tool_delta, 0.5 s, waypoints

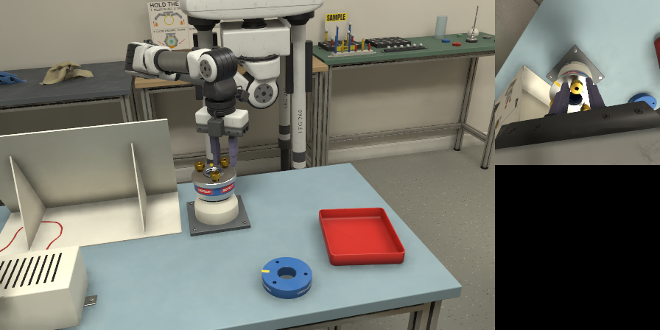R -71 449 926, 0 100 1, 94 0 -35, 31. Base. Camera 588, -2 45 89, 100 4 0

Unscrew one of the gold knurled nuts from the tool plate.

R500500500500500629500 B500500500
